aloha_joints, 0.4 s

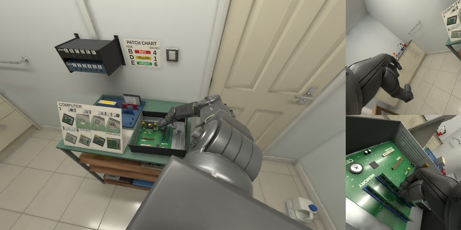R joints 22 64 -59 57 130 -28 -76, 421 -513 47, -4 -7 -100, 90 43 -7, 0, tips 13 36 104, 19 44 104, 5 44 104, -9 36 47, -19 35 43. L joints 13 53 -8 126 29 -64 27, 529 302 378, 41 8 -91, -90 15 -40, 28, tips 13 -11 91, 13 -67 92, 5 -36 62, -8 -34 55, -18 -33 50. Torso joints 922. Base. Head -60 46. Camera 91 -67 774, 35 -61 -72, -87 -50 0
[0.225, 0.931, -0.141, 2.205, 0.509, -1.122, 0.463, 0.35, 0.013, -0.011, 0.091, 0.013, -0.067, 0.092, 0.005, -0.036, 0.062, -0.008, -0.034, 0.055, -0.018, -0.033, 0.050, 0.384, 1.123, -1.035, 0.996, 2.267, -0.483, -1.323, 0.00, 0.013, 0.036, 0.104, 0.019, 0.044, 0.104, 0.005, 0.044, 0.104, -0.009, 0.036, 0.047, -0.019, 0.035, 0.043, 0.922, 0.000, 0.000, 0.000, -1.051, 0.799]

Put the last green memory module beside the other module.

[0.244, 0.923, -0.156, 2.202, 0.504, -1.135, 0.462, 0.35, 0.013, -0.011, 0.091, 0.013, -0.067, 0.092, 0.005, -0.036, 0.062, -0.008, -0.034, 0.055, -0.018, -0.033, 0.050, 0.375, 1.056, -1.006, 0.892, 2.284, -0.518, -1.395, 0.00, 0.020, 0.077, 0.073, 0.015, 0.025, 0.093, 0.003, 0.023, 0.090, -0.009, 0.036, 0.047, -0.018, 0.035, 0.043, 0.921, 0.000, 0.000, 0.000, -1.049, 0.799]
